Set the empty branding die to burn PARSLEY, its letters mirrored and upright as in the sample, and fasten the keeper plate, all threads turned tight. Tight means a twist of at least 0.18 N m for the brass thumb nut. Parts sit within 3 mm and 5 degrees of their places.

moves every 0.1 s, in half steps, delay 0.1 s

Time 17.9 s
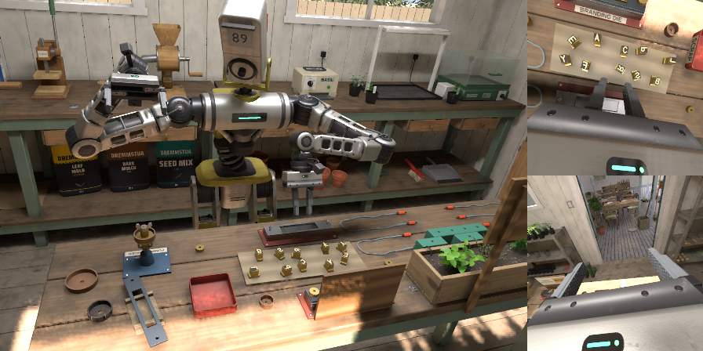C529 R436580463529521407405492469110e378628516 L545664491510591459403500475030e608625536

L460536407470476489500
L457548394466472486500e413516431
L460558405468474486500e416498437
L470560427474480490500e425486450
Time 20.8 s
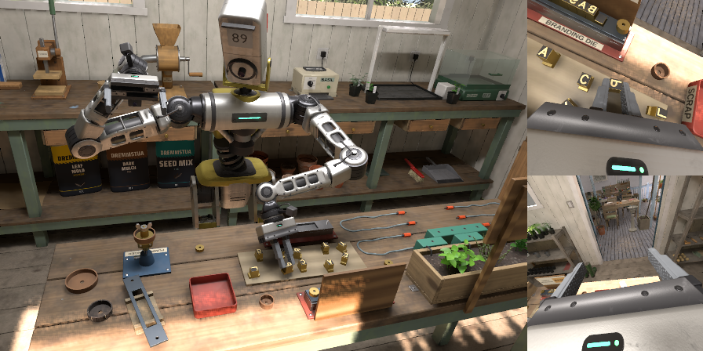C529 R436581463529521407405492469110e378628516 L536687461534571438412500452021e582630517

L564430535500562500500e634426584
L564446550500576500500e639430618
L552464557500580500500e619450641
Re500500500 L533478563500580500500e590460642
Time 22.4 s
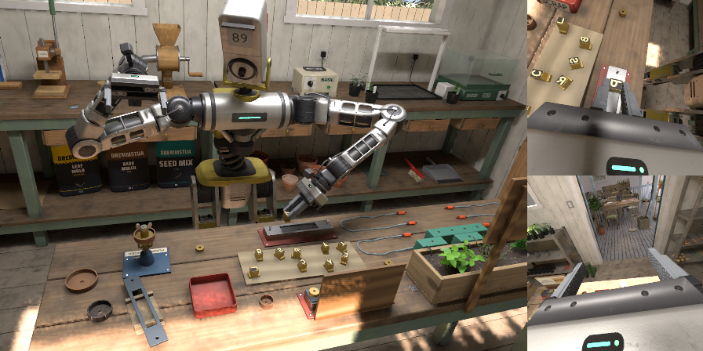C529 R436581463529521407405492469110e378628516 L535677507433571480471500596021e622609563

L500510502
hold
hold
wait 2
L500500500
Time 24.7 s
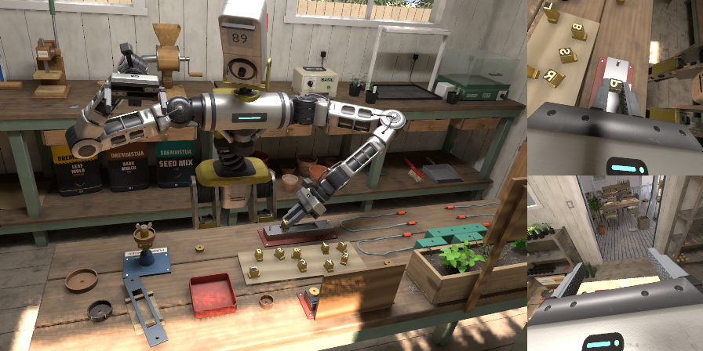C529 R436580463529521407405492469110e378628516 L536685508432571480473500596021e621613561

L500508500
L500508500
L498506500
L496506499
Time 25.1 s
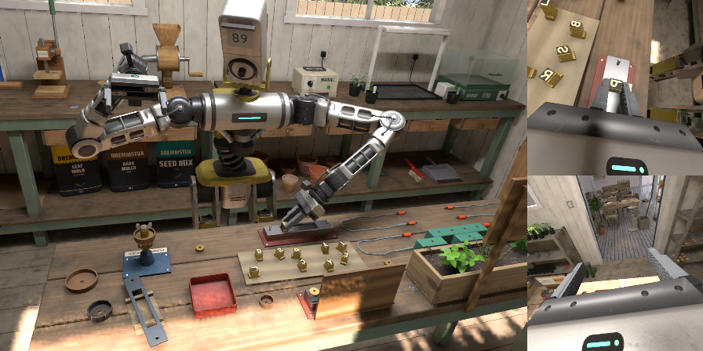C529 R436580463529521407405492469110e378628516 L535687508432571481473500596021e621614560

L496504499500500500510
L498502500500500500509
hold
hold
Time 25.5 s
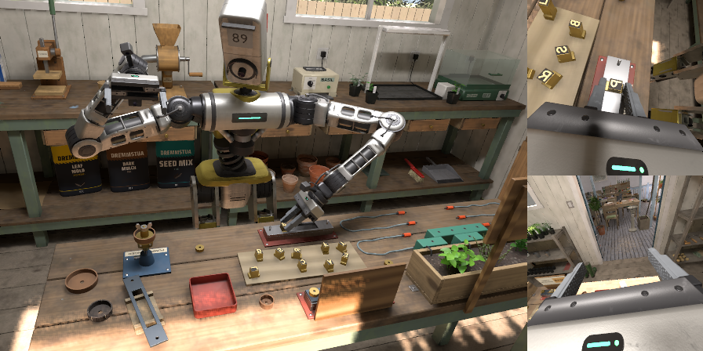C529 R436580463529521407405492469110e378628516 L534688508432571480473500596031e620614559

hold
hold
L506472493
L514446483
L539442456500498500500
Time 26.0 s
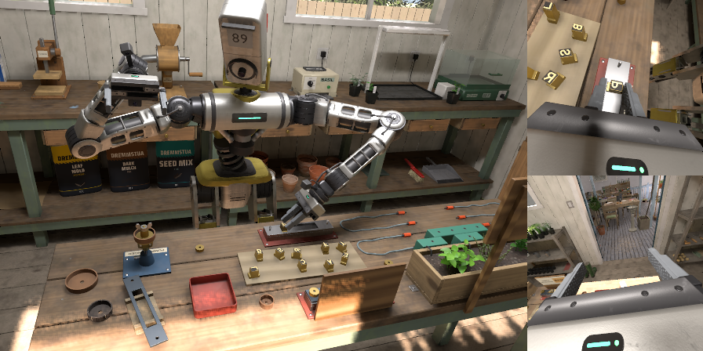C529 R436580463529521407405492469110e378628516 L535684506432571480473500596030e621613559

L564452427500496498500
L578468409500496498500e496494489
L582484404500496500500e492500473
L582500404500496500500e488510462
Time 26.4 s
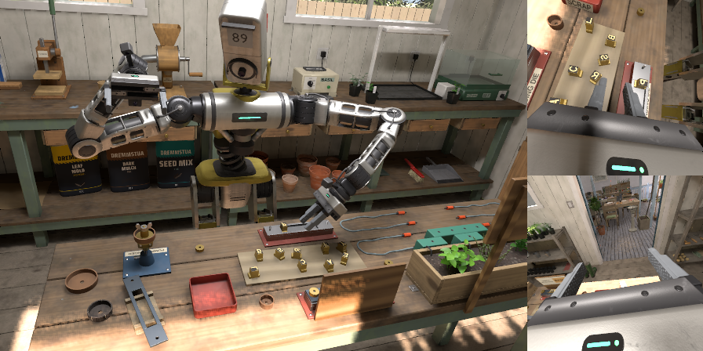C529 R436580463529521407405492469110e378628516 L550675490433571479470500595030e621611561

L579514407500496498500e485514451
L565528423500496498500
L548538443
L528536469
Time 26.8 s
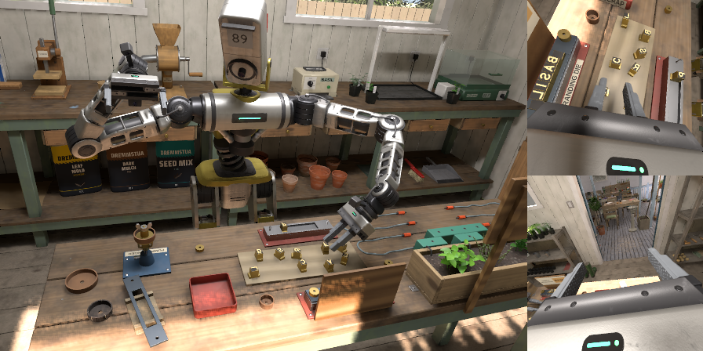C529 R436580463529521407405492469110e378628516 L566679472434572478468500595030e618614552

L511526488
L502514499
L502508500500498500500
hold
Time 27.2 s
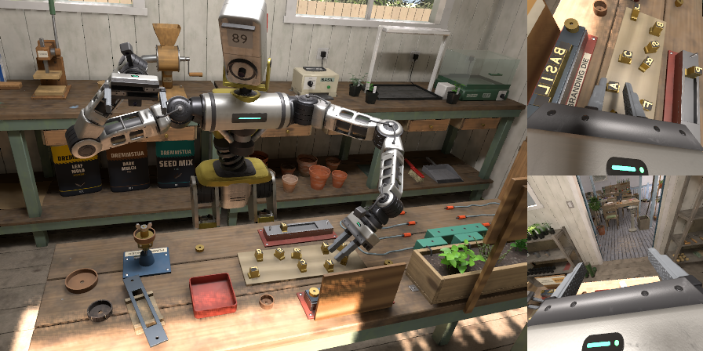C529 R436580463529521407405492469110e378628516 L568684470434572478468500595030e616618548

hold
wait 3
L494514499
L489530495
L491536496
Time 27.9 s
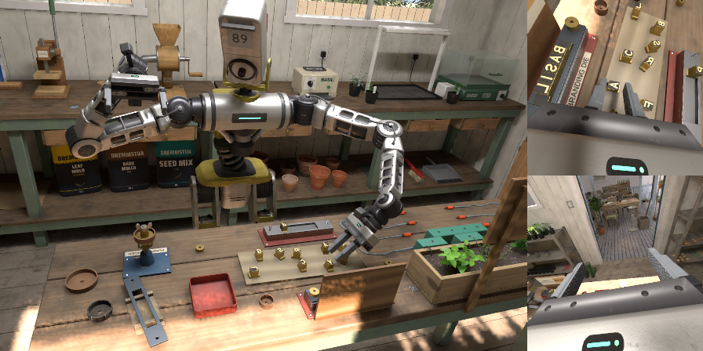C529 R436580463529521407405492469110e378628516 L568685470434572477467500594030e616619548

L496532499
L500520500
hold
hold
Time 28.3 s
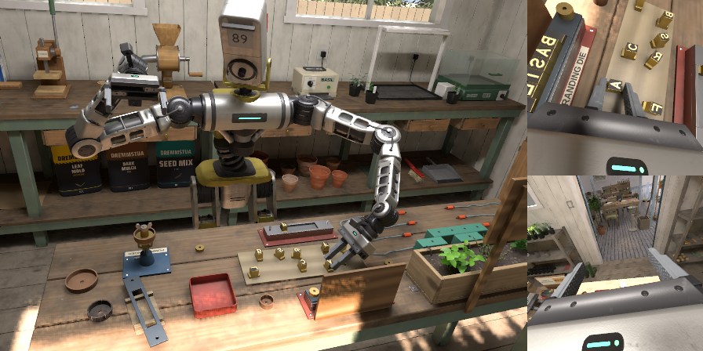C529 R436580463529521407405492469110e378628516 L567691469434572477467500594030e615622546

L500500500500498500482
hold
hold
hold
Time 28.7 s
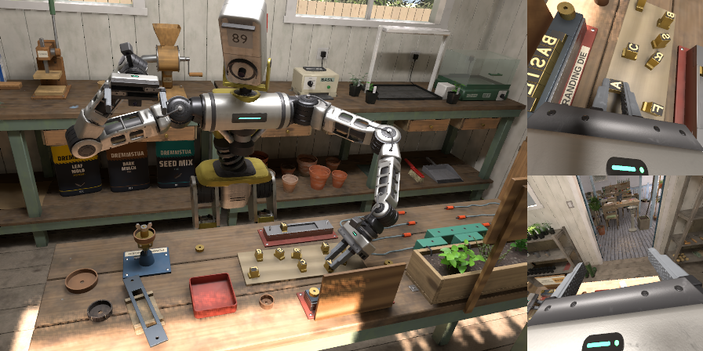C529 R436580463529521407405492469110e378628516 L567691469434572477466500594021e615622546

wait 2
L497472505
L490444516500502500500
L472434543
L452440575500504500500e527456553
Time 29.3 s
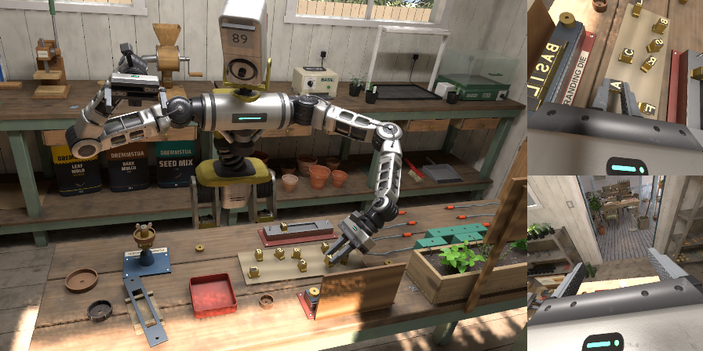C529 R436580463529521407405492469110e378628516 L566686471434572477467500594021e616619549

L439456595500504500500e525464559
L433476604500506500500e517476557
L430496607
L433510604502506500500
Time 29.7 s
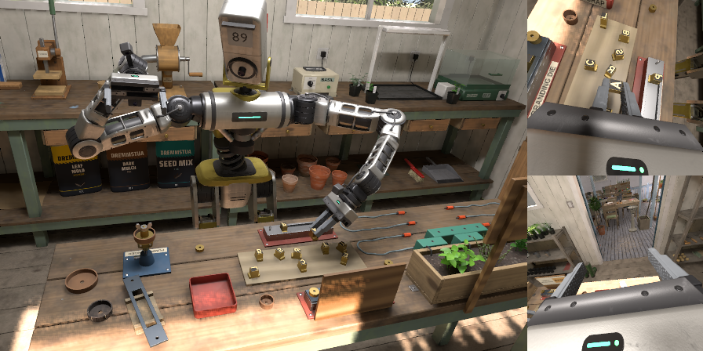C529 R436580463529521407405492469110e379628516 L553676490434572478469501595021e621611561

L444524583
L459536560500504502500
L478534534
L493524513
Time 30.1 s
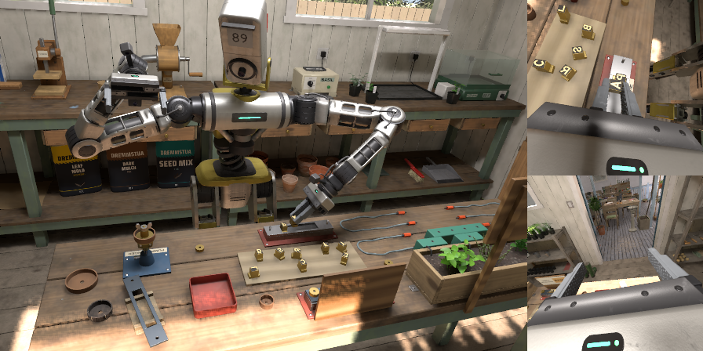C529 R436580463529521407405492469110e378628516 L541681508433572480472500596021e623612566

L500514502
hold
L500502498
hold
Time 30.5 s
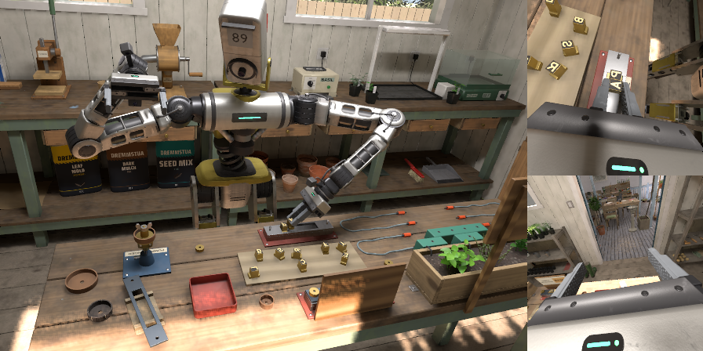C529 R436580463529521407405492469110e378628516 L540685509433572481472500596021e622614566

hold
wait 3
L498502500
L496506499
L498510500
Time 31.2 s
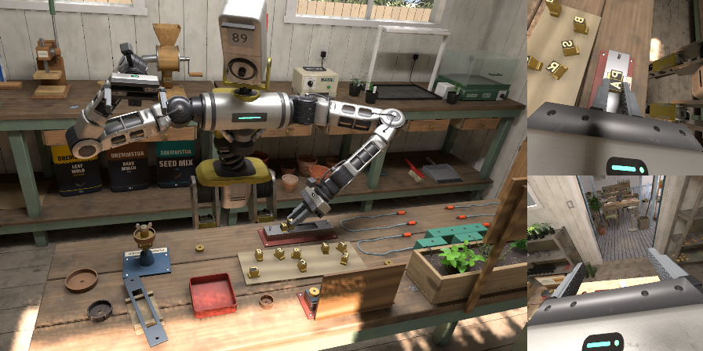C529 R436580463529521407405492469110e378628516 L540685509433572481473500596021e622614565

L500510500
L500508500
L498506500
L497504497e497494487
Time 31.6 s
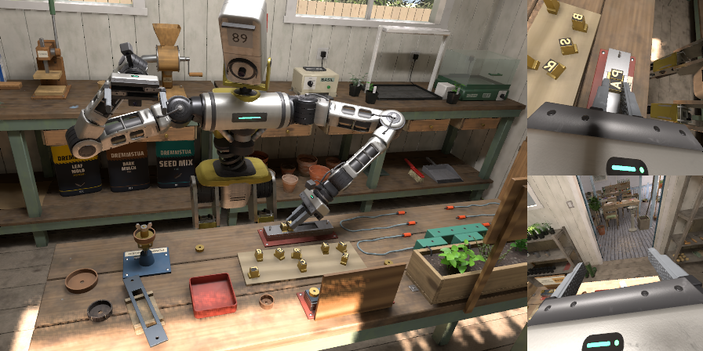C529 R436580463529521407405492469110e378628516 L539687509433572481473500596021e622614564

L497504497500500500510e496496489
L498500500500500500509
hold
L500500500
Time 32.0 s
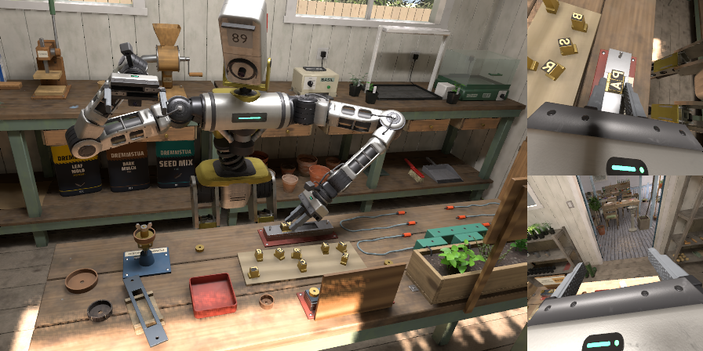C529 R436580463529521407405492469110e378628516 L539688509433572481473500596030e622614563

hold
hold
L500474498501508496500
L502448492502522490500
L502450484502542482500
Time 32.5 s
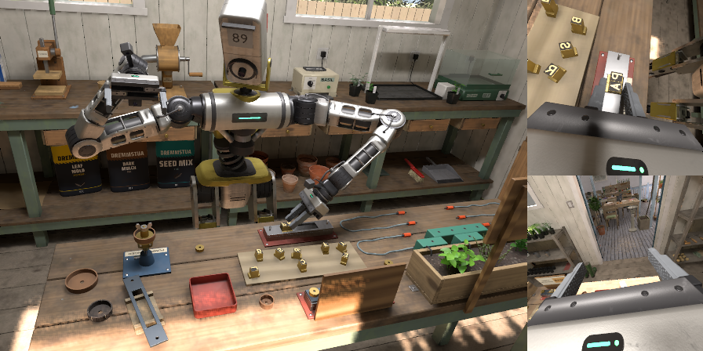C529 R436580463529521407405492469110e378628516 L539684508434573484477501597030e622613563

L503464476502560476500
L505476470498570473500e458470408
L505484468496572472500e448470406
L507490469492572473500e447476418
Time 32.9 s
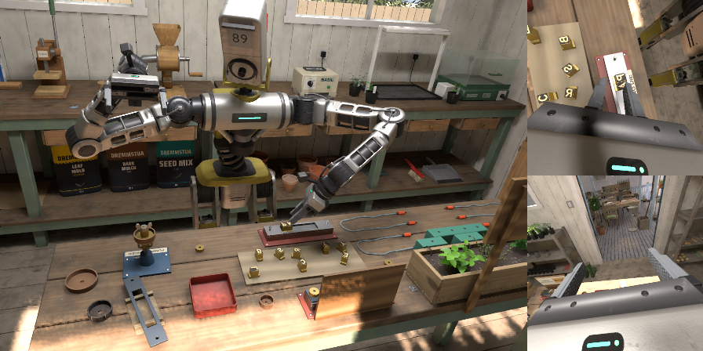C529 R436580463529521407405492469110e378628516 L540677503448585512523501597030e616607549

L510496467487570475500e446478430
L511500463483570478500
L509502461480572479500
L508504459477572482500
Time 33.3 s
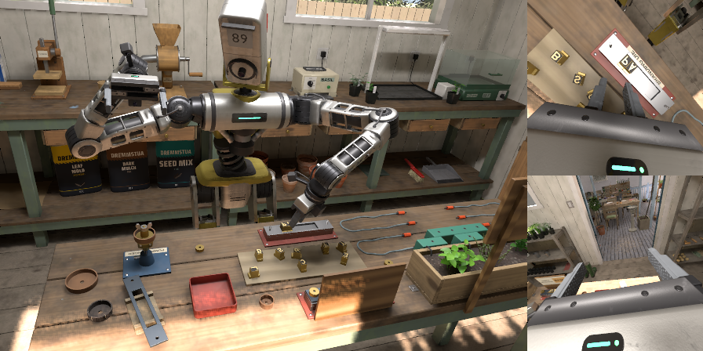C529 R436580463529521407405492469110e378628516 L542676495475594524570501571030e605602532

L508508457475570484500
L506512456474570488500e470490477
L504516456473570492500e481494485
L503522460474562496500e490502491
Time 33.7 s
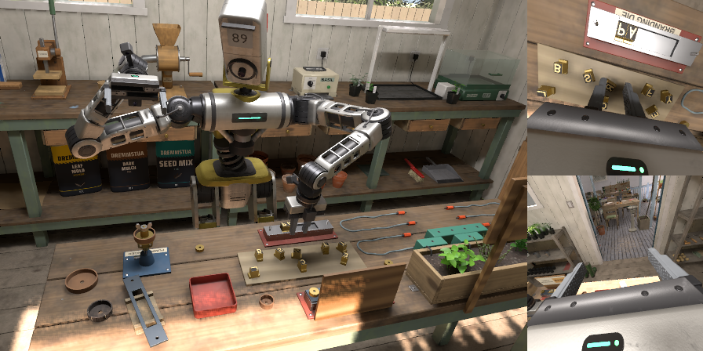C529 R436580463529521407405492469110e378628516 L543678486497599513597500524030e596600525

L501530467480550499500
L501530480487530501500
L500526492494512501500
L500516498498504500500
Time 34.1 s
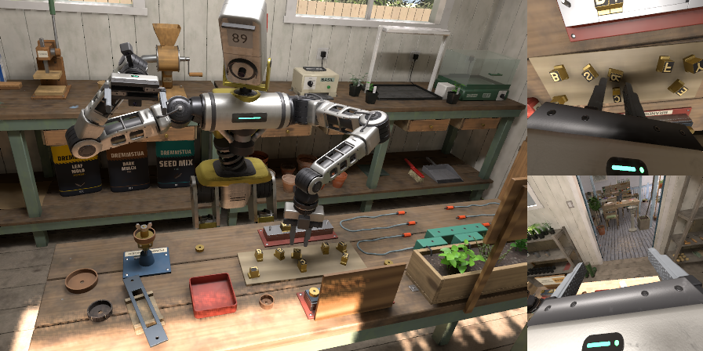C529 R436580463529521407405492469110e378628516 L544684480500600500600500492030e595602523

L500508500
hold
hold
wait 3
L500516502
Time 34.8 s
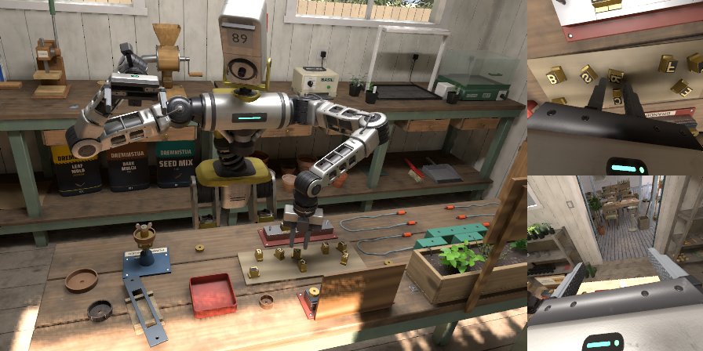C529 R436580463529521407405492469110e378628516 L544685479500600500600500491030e595604523

L500532502
L500536502
L500532500
L500520500
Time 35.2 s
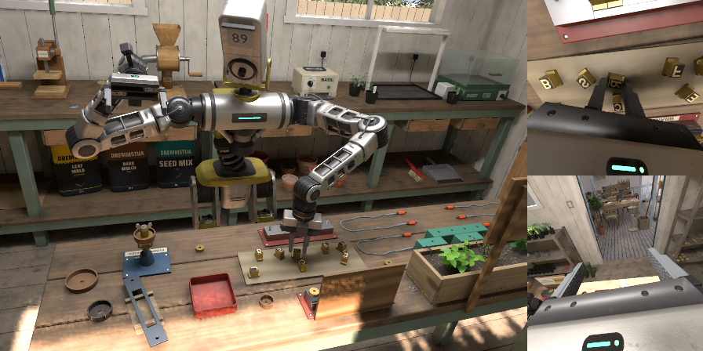C529 R436580463529521407405492469110e378628516 L544691480500600500600500491030e594607522

hold
hold
L500500500500502500482
hold
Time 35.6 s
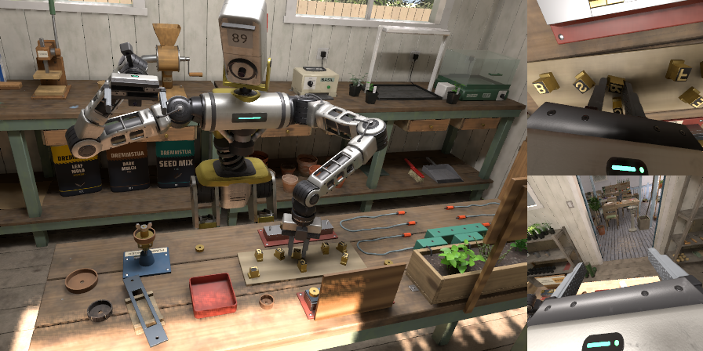C529 R436580463529521407405492469110e378628516 L544693480500600500600500491030e594608521

L500500500500500500500
hold
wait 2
L500470502500498500500
L501438506500490500500
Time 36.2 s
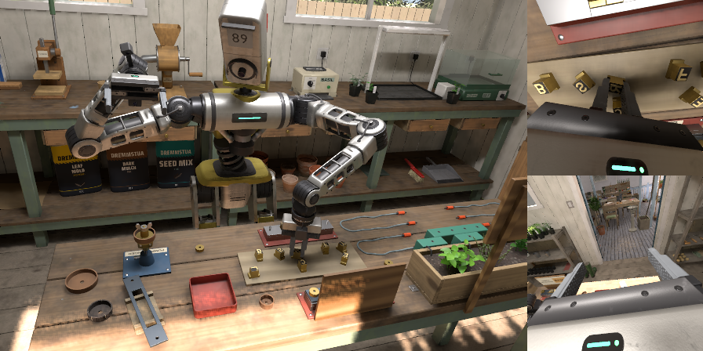C529 R436580463529521407405492469110e378628516 L544693480500600500600500491021e594608521

L502418517500468500500
L501414531500444500500e520444527
L501432539500430500500e516450526
L503456542500426500500e518464527
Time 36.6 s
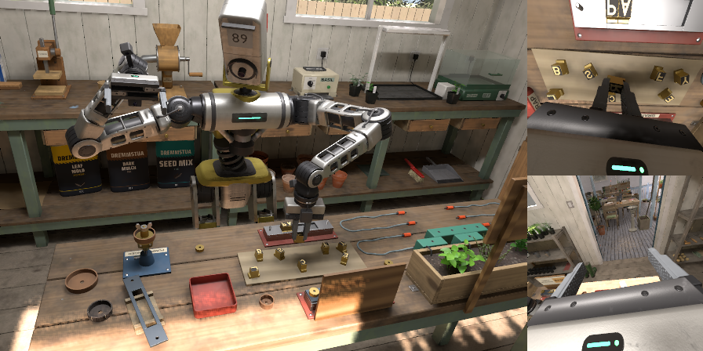C529 R436580463529521407405492469110e378628516 L544677484500600500599500515021e597599526

L505474542502424500500e517474524
L503484542502422500500
L503492542500422500500
L503496542500422500500
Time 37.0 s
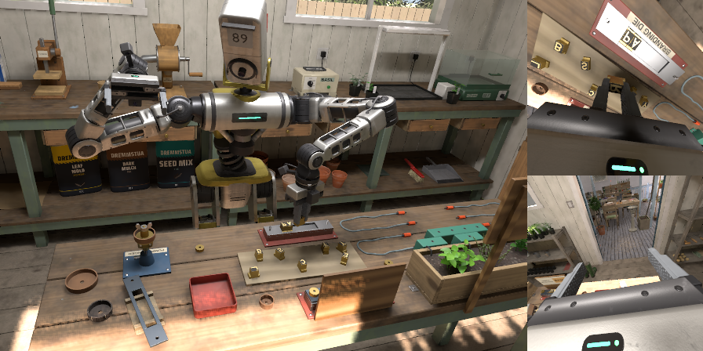C529 R436580463529521407405492469110e378628516 L544670493500600500575500566021e601592531

L503502542500424500500
L503510542500424500500e507488514
L503520542500422500500
L503530542500424500500
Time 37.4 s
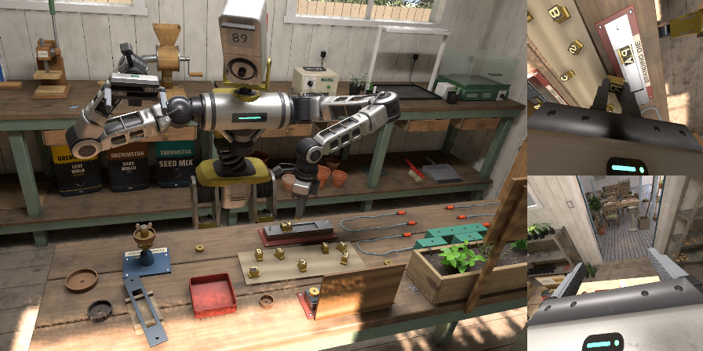C529 R436580463529521407405492469110e378628516 L545671502500600500526500597021e603590535

L502550535502436500500
L502564527502450500500
L500554516500470500500
L501534506e496514491
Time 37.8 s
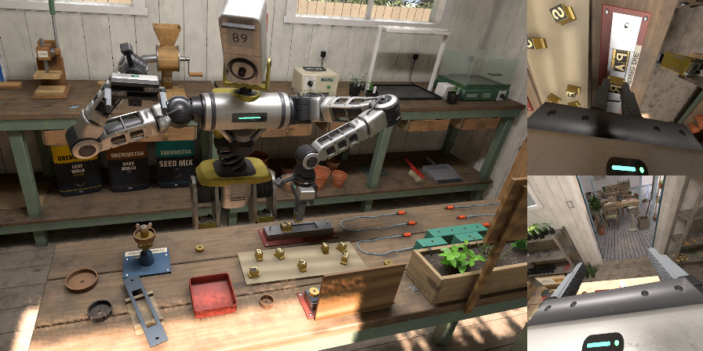C529 R436580463529521407405492469110e378628516 L545681510500600501477500597021e604594535

L500518500e494504492
L500508500
hold
L500500500
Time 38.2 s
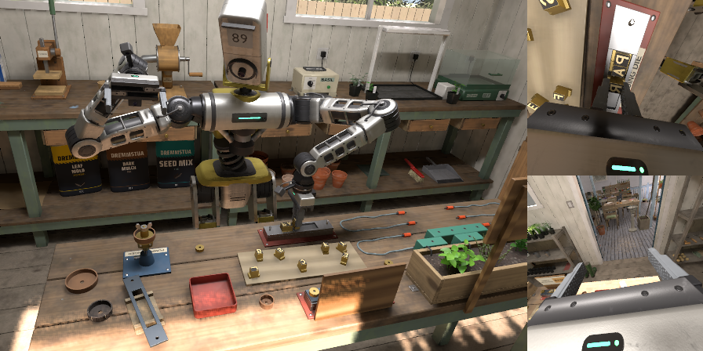C529 R436580463529521407405492469110e378628516 L545687511500600500473500596021e604596533

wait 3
L498500500
L496502499
L494506499
L496508499
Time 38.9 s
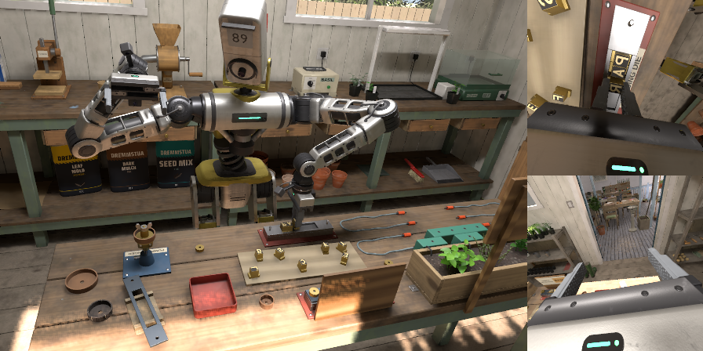C529 R436580463529521407405492469110e378628516 L545687511500600500473500596021e603596532

L500508500
L502508500
L498508500
L494506499
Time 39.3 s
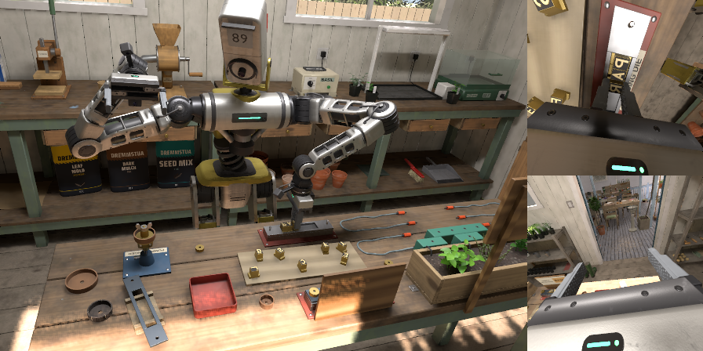C529 R436580463529521407405492469110e378628516 L545689511500600500473500596021e603597532

L494504499500500500510
L498500500500500500509
hold
hold
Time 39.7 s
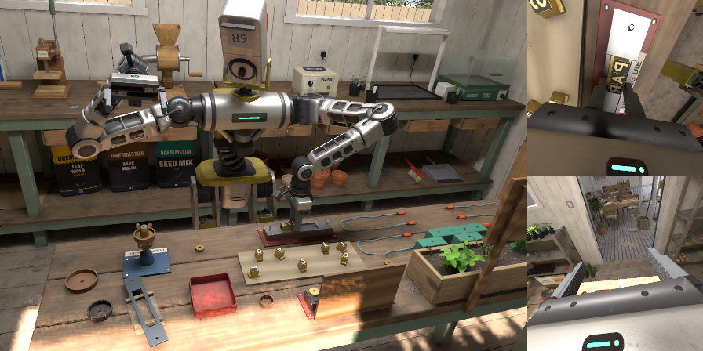C529 R436580463529521407405492469110e378628516 L544690510500600500473500596030e602598531

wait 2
L497470493499496506500
L490440479495490513500
L476438451488480534500
L464452424480468553500
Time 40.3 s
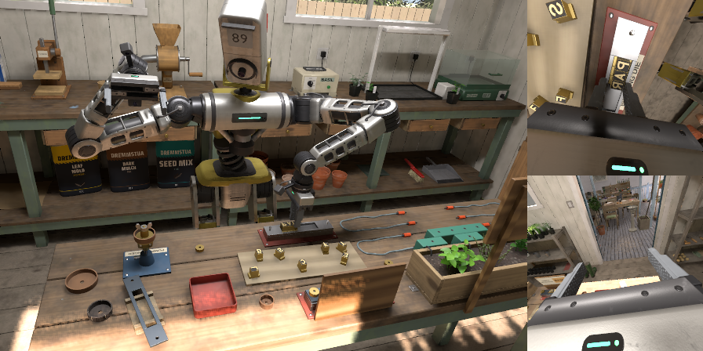C529 R436580463529521407405492469110e378628516 L543683508495600498469500595030e605595534

L462472409472462559500e540536542
L462490407468462558500e525546526
L466514416470466550500
L475532433473474539500
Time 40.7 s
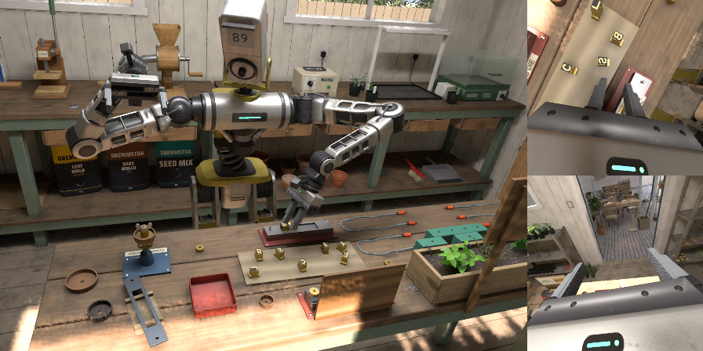C529 R436580463529521407405492469110e378628516 L535676490459587473445501584030e613602543

L484534461482484525500
L493528488
L498518500
L498510500
